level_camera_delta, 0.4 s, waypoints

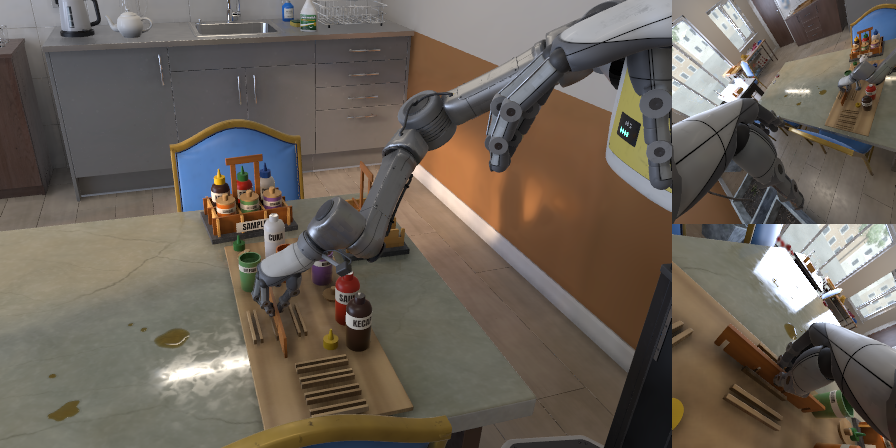R -113 705 964, -12 98 19, -96 -6 -27, 0, tips 18 44 134, 25 59 135, 7 59 135, -11 44 67. L 204 174 447, 0 100 0, 94 0 -34, 104, tips 9 10 133, 25 -112 135, 7 -113 135, -11 -113 131. Base. Camera 763, 1 47 88, 100 -1 0

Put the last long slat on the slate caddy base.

R499479500500500500500t507549466i494473485m497475484r500501495 L500500500 B500500500
